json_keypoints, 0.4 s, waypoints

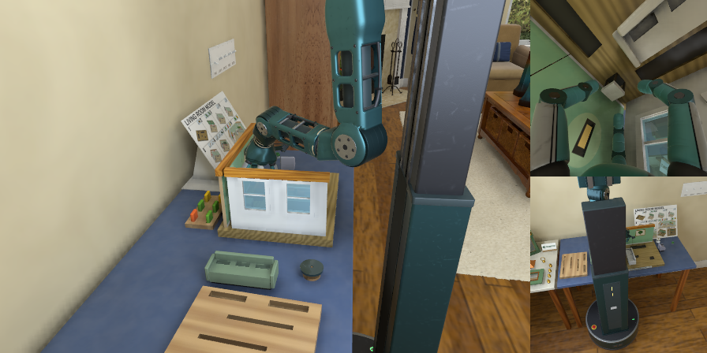R 313 -185 115, 20 4 -98, -33 94 -3, 67, tips 0 -42 153, 35 20 153, -36 21 153. Base. Camera 87 760 631, 18 -88 -44, -98 -18 -5
{"arm": {"points": [289.3, -190.4, 232.4, 327.3, -226.3, 116.0, 298.6, -144.6, 113.6], "thumb": [0.0, -42.4, 152.9], "index": [35.5, 20.5, 152.6], "middle": [-35.9, 20.7, 152.6]}, "base": [0.0, 0.0, 0.000]}

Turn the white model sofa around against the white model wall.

{"arm": {"points": [240.3, -199.8, 248.6, 250.8, -267.5, 128.3, 270.6, -130.9, 132.5], "thumb": [0.0, -69.1, 153.0], "index": [60.0, 34.0, 152.8], "middle": [-59.9, 34.9, 152.8]}}
